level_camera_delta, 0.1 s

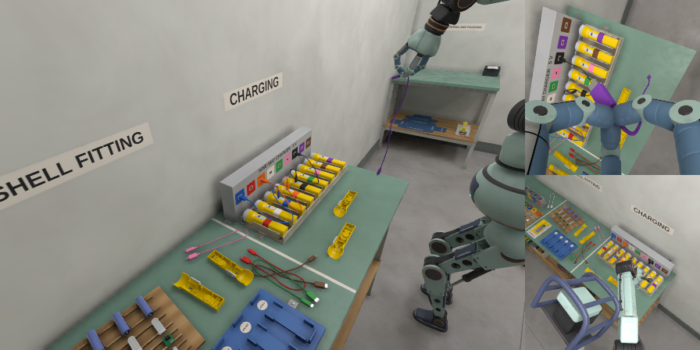R 463 228 966, -28 91 30, 62 41 -67, 0, tips 0 -6 131, 7 4 132, -9 3 133. Base. Camera 679, -2 53 85, 100 4 0

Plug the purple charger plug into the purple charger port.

R500500500t500507495i487493489m514494489 B500500500
